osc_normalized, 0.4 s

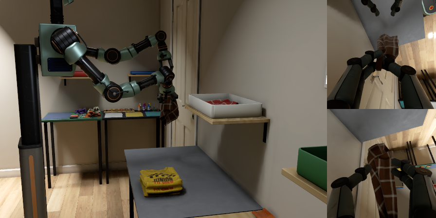R 660 -47 1145, 31 61 -73, -89 45 0, 40, tips 0 -29 145, 12 28 146, -12 28 146. L 701 52 1302, 19 -6 -98, -79 58 -19, 0, tips 0 3 145, 12 -6 148, -12 -3 147. Base. Camera -34 -1642 1413, 38 91 -18, 92 -38 1

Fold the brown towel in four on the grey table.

[0.007, 0.040, 0.016, 0.000, 0.000, 0.000, 0.36, 0.000, 0.000, 0.000, 0.000, 0.000, 0.000, 0.000, 0.000, 0.000, 0.003, -0.003, 0.001, -0.081, 0.025, 0.431, 1.00, 0.000, 0.000, 0.000, 0.000, 0.000, 0.000, 0.000, 0.000, 0.000, 0.000, 0.000, 0.000]
